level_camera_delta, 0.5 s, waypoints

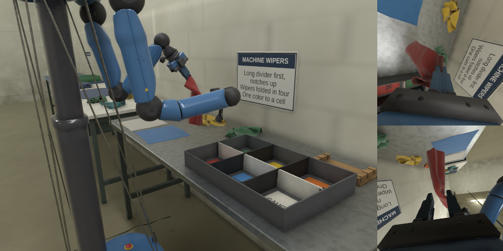R 72 257 1252, -38 23 90, -92 0 -39, 32. L -9 164 1405, 52 80 29, 64 -59 49, 3. Base. Camera 512, -1 29 96, 100 5 0

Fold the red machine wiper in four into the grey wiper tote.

R488496514504513501500 L500505517496471492498 B500500500
